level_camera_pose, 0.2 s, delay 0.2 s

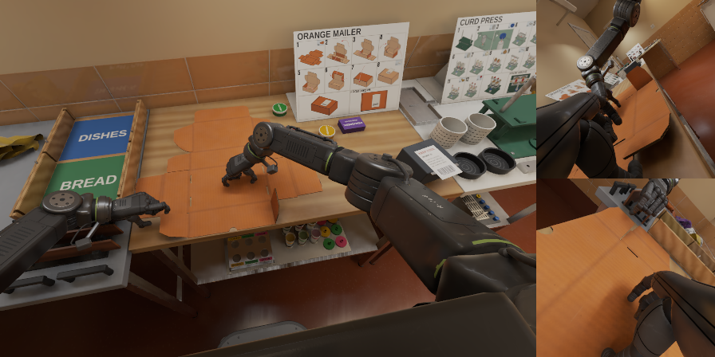R -87 614 425, 0 100 0, -99 0 -17, 43, tips 13 1 100, 13 78 100, 5 37 62, -8 33 55, -18 33 50. L -289 585 291, 44 89 9, -83 45 -33, 31, tips 13 -9 91, 13 -69 92, 5 -36 62, -8 -34 55, -18 -33 50. Base. Head -10 54. Camera 624, 0 81 59, 100 0 0
R478653356500600500401500483043t500500500i500500500m500500500r500500500l500500500 L428646323544589509417545467031t500500500i500500500m500500500r500500500l500500500 B500500500 E500500

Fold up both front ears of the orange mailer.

R479656356500600500401500483043t500501500r499500500 L428648323544589509417545468031
